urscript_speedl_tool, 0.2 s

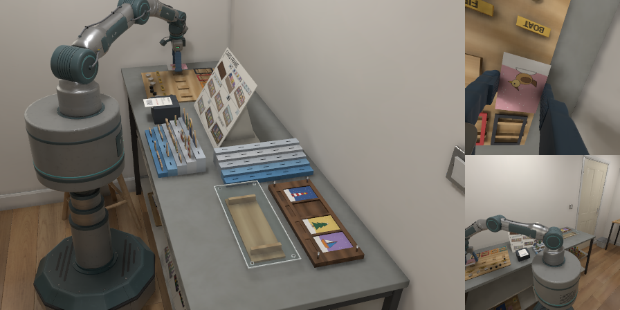R -260 920 2399, -5 98 18, -24 -18 95, 71. Base. Camera 974, 2 52 85, 100 -3 0

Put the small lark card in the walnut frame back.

speedl(in_tool([0.002, 0.001, -0.009, 0.00, 0.00, 0.00]), a=5)
rq_move(60)
set_base([0.000, 0.000, 0.00])
